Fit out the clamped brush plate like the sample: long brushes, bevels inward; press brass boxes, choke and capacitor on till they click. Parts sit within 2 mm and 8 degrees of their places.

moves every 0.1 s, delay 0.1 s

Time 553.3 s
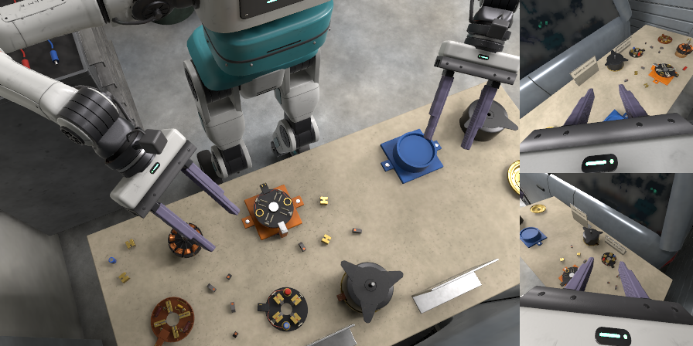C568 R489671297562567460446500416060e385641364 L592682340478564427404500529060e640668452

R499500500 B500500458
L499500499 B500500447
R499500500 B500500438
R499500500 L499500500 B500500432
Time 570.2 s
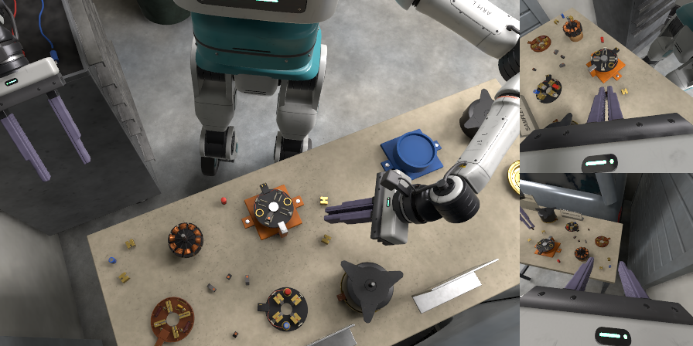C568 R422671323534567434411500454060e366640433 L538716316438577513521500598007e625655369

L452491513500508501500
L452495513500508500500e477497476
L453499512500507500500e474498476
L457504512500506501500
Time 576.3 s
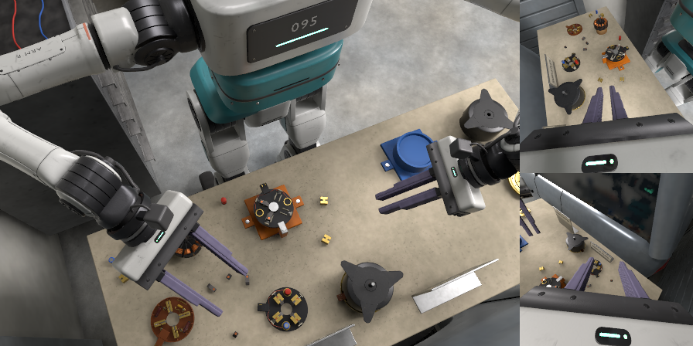C568 R492673273562568460446500416060e389642340 L564699316436577491487500599017e639651390

R489542507502502503500
R489545507502502503500
R489546507502502503500
R489546507503502504500e498521512
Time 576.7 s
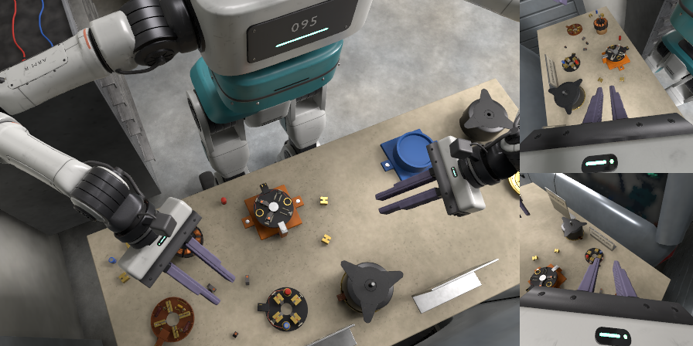C568 R488691275559571460444500417026e388657344 L564699316436577491487500599017e639651390

R490545507503502504500e498514511
R490543506502502503500e499513511
R491540506501502502500
R493532504501501502500
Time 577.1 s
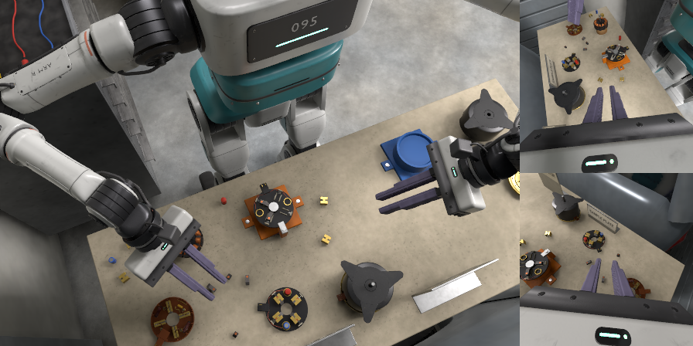C568 R484711278554575461442500419026e387665349 L564699316436577491487500599017e639651390

R496521502501501502500
R498510501
hold
R500500500
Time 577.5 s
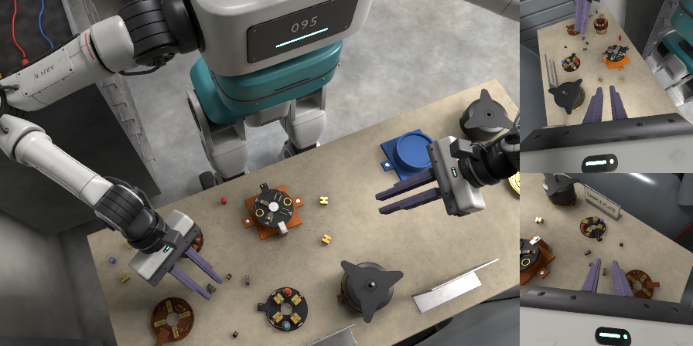C568 R482721279552576461440500420026e387668351 L564699316436577491487500599017e639651390

hold
hold
R500508500500501500500
R501515500500502500500
R501516500
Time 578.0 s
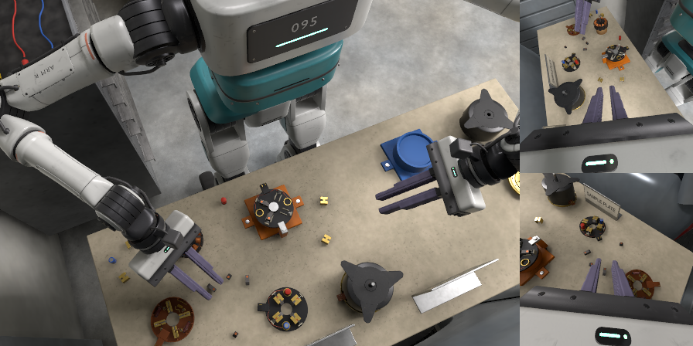C568 R482723279551577461440500420026e387668351 L564699316436577491487500599017e639651390

R500513500
R500510500
R500506500
hold
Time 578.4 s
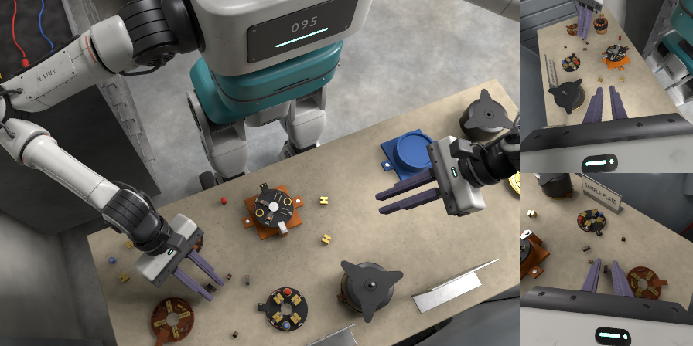C568 R482729279551577461439500421026e388671351 L564699316436577491487500599017e639651390

R500501500
hold
hold
R499500500500500500474
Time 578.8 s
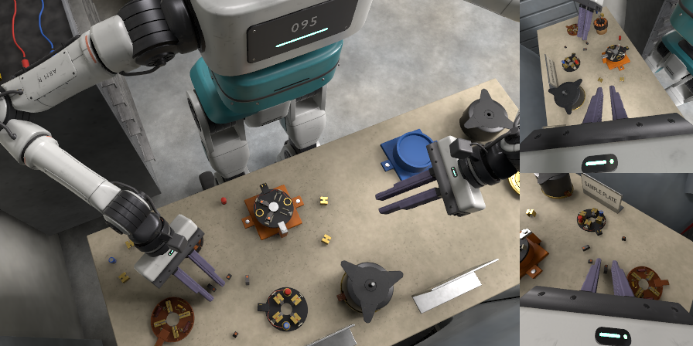C568 R482729279551577461439500421026e388671351 L564699316436577491487500599017e639651390

hold
R500500500
hold
hold
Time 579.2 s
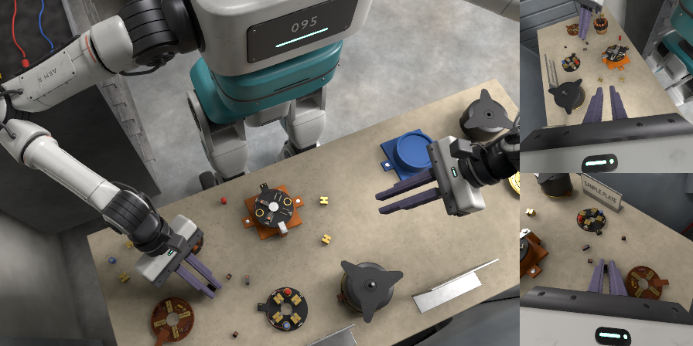C568 R482729279551577461439500421007e388671352 L564699316436577491487500599017e639651390

hold
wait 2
R501493501
R502486502500498500500
R506483508500492500500e497483495
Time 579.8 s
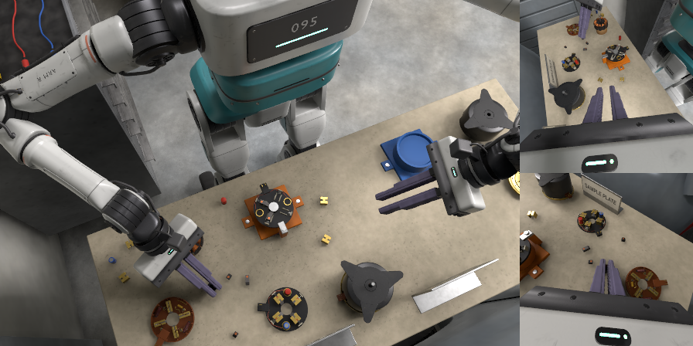C568 R482727280551577461439500421007e388671352 L564699316436577491487500599017e639651390

R510483514500486500500
R512485516500483500500
R512489517501482499500
R512491517501482499500
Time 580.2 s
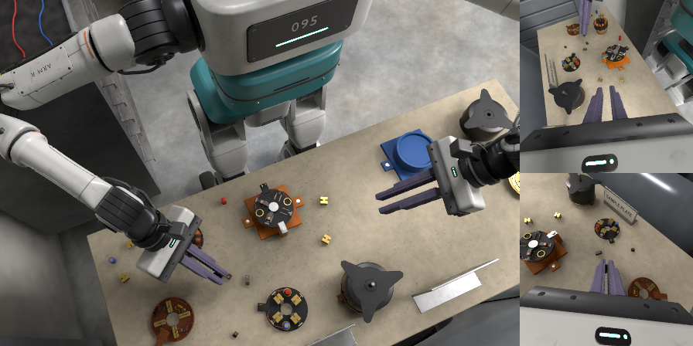C568 R486720285558577472457500410007e387664349 L564699316436577491487500599017e638651390

R512492517500483500500
R511493515500484500500
R510495513500486500500e503483487
R509496513500486500500e504500491
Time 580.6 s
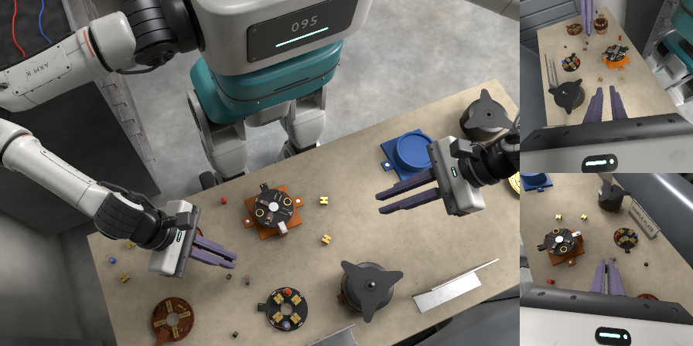C568 R491717292563577488481500402007e387657344 L564699316436577491487500599017e638651390

R510495515500484500500
R511495516500483500500
R512496517500483500500
R512496517500482500500
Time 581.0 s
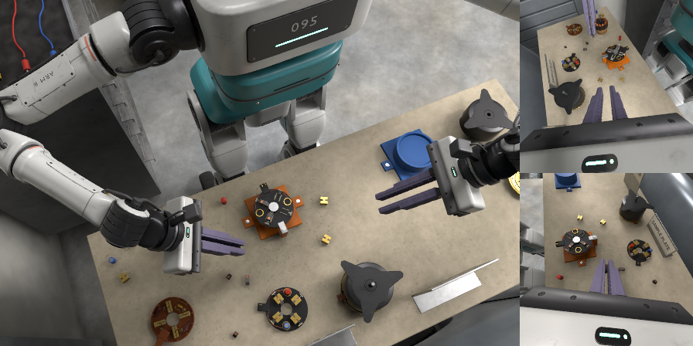C568 R496715299564577503506500400007e390663341 L564699316436577491487500599017e639651390

R511495517501482500500
R511496517501483500500
R511497517500483500500
R511497517500483500500
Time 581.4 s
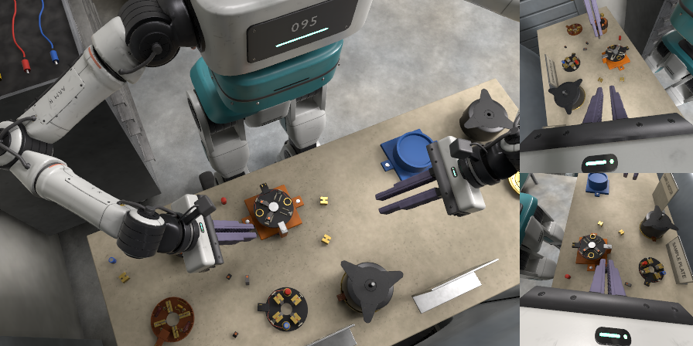C568 R501713307561576521532500405007e398674335 L564699316437577491487500599017e639651390

R511498516500483500500
R511498516500483500500
R511498516500483500500
R511499516500483500500
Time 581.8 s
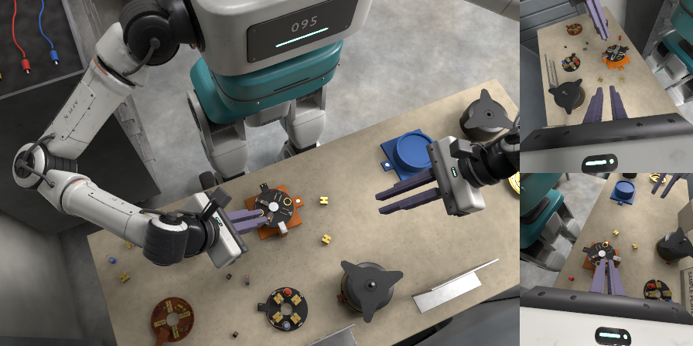C568 R506712314553576536556500417007e407681328 L564699316437577491487500599017e639651390

R510500517500483500500
R510500517500483500500
R510500516500483500500
R511502516500483500500
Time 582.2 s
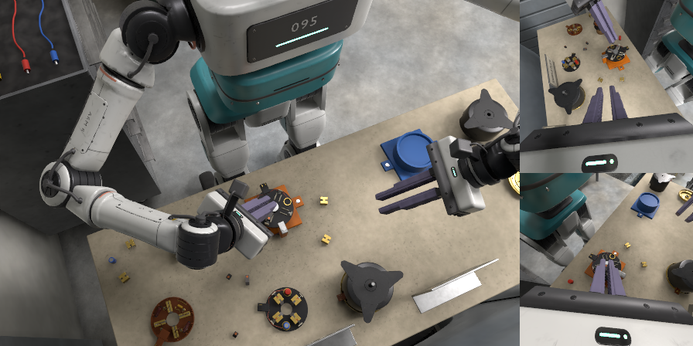C568 R510712322542576549576500435007e418686322 L564699316437577491487500599017e638651390

R511504516500483500500
R509507514500484500500e521500488
R508511512500487500500e513495490
R505510508500491499500e508495494
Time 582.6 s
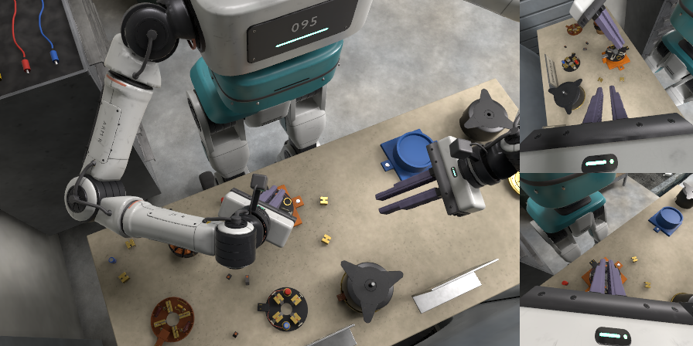C568 R515715328528577558590501457007e429688316 L564700316436577491487500599017e638651390

R502505504e504497497
hold
R500500500
hold
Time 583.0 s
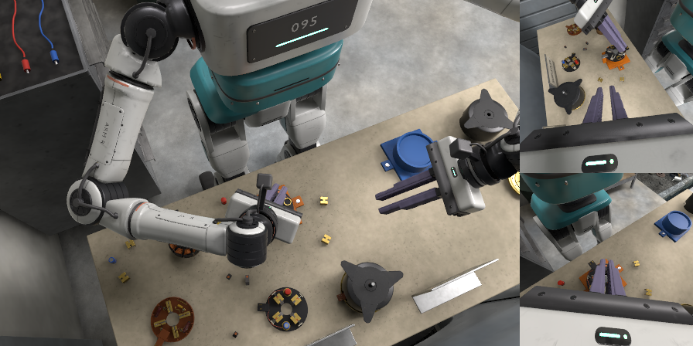C568 R516717330525576560592500462007e431686315 L564700316436577491487500599017e638651390

R500502500
R500505500
R500507500500500501500
R500507500
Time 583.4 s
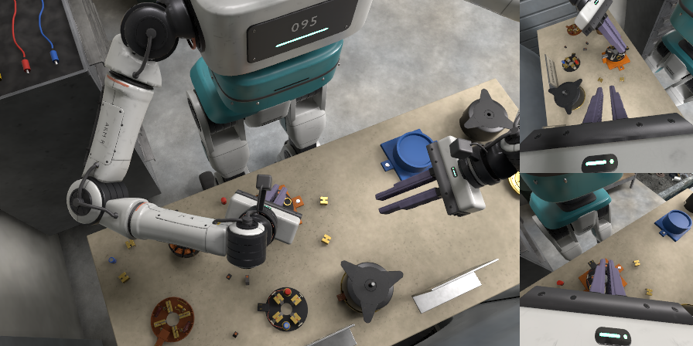C568 R516718330525576560592500462007e431687315 L564699316436577491487500599017e639651390

R500506500
R500505500
R500504499
hold
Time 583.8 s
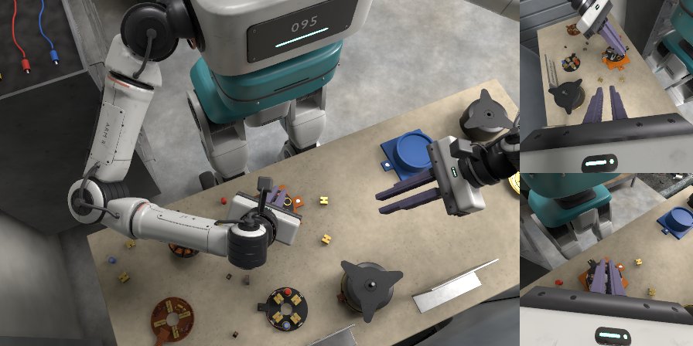C568 R516721330524576560592501462007e431687315 L564699316436577491487500599017e638651390

hold
R500501500499500500510
hold
R500501500500500500500
hold
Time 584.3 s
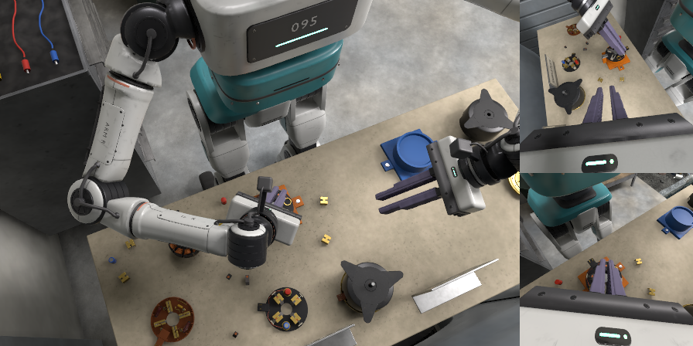C568 R516721330524577559592500462007e431687315 L564699316436577491487500599017e638651390

R500500500
hold
hold
hold
R500493500
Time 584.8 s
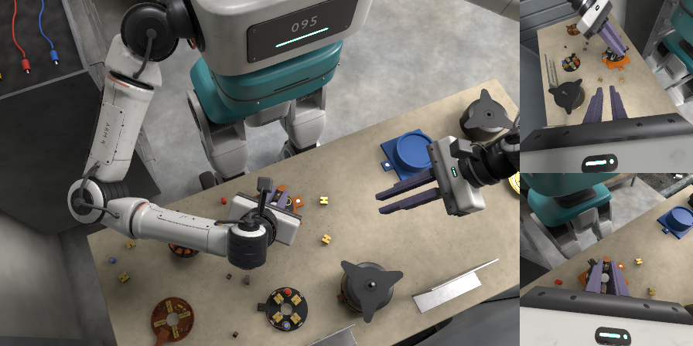C568 R516721330524577559592500462017e431688316 L564699316436577491487500599017e638651390

R500485500
R500475500
R500466500e501483489
R500460500e501476486
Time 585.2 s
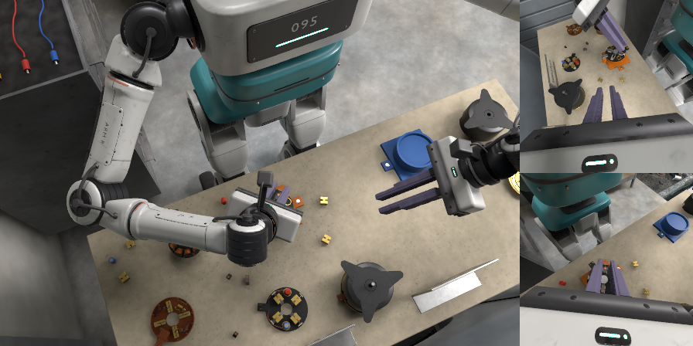C568 R516712330525577559592500462017e432685314 L564699316436577491487500599017e639651390

R500461500e503479488
R500476500
R500492501
hold
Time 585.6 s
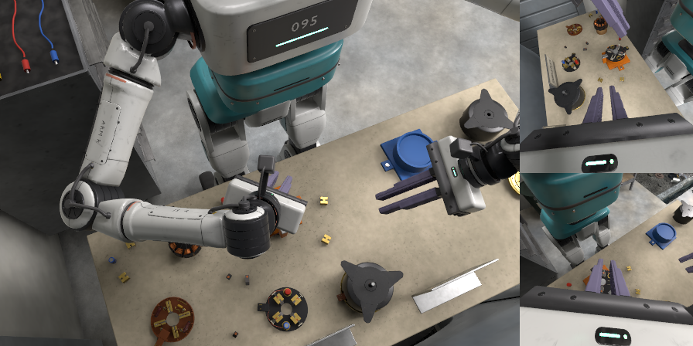C568 R516699330524577559592500462017e433677309 L564699316436577491487500599017e639651390

hold
B499500499
B491500496
B477500491
B463500486
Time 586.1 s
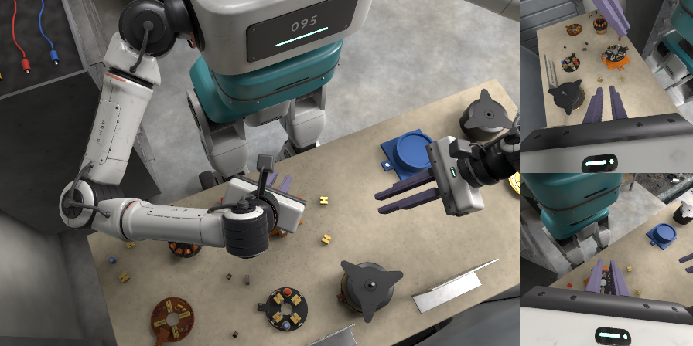C568 R515699331525577559592500461017e432677311 L563700317436577492487500599017e638651390

B452501482
B446501479
R500500500 B447501479
B453501481
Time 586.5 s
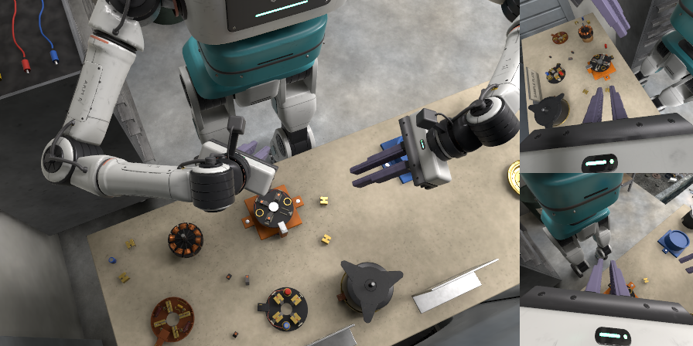C568 R503699349528577558590500456017e419677333 L550700332436577495492500600017e629651402

B464501485
B478500491
hold
hold
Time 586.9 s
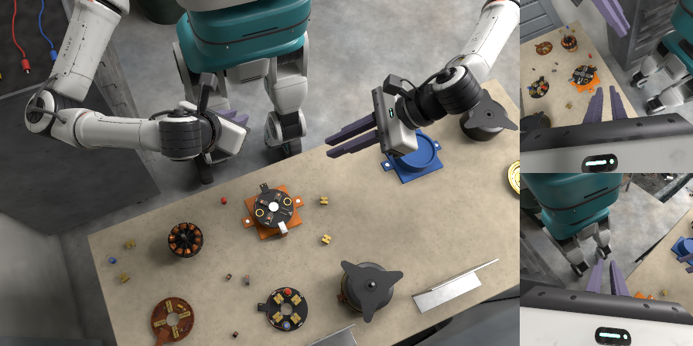C568 R494699365531577556588500452017e409677353 L540699347436577498497500600017e623651412

hold
hold
hold
hold
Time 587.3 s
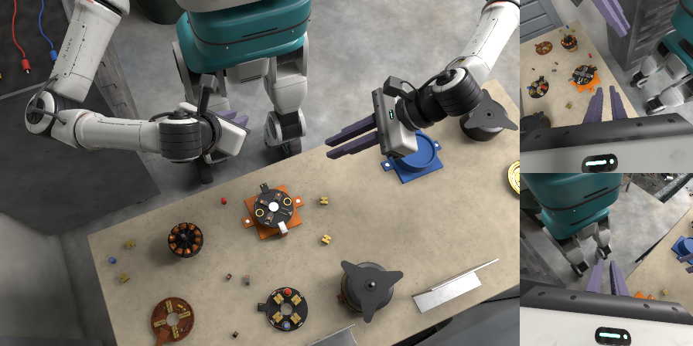C568 R494699364530577557588500452017e410677352 L541699346436577498497500600017e623651411

hold
R499500488499507500509
R497501476499514500500
R496503470499518501500
